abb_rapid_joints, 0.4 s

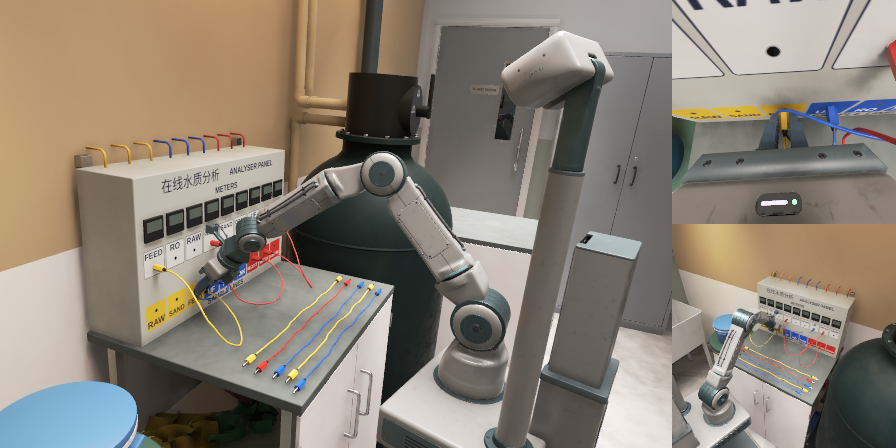R joints -11 36 16 92 -45 18 43, 707 249 85, 62 18 -76, 29 -96 1, 14. Torso joints 445. Base. Camera -224 942 605, 57 -77 -28, -79 -61 7
MoveAbsJ [-11.0,36.1,16.2,91.8,-45.3,17.6,43.2], vmax, fine, tool0;
g_MoveTo 13.8;
Set_torso [445.4];
Set_base [0.0,0.0,0.0];

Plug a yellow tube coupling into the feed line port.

MoveAbsJ [-11.2,38.2,15.9,88.8,-45.8,16.7,42.7], vmax, fine, tool0;
g_MoveTo 0.0;
Set_base [-0.2,0.0,0.0];
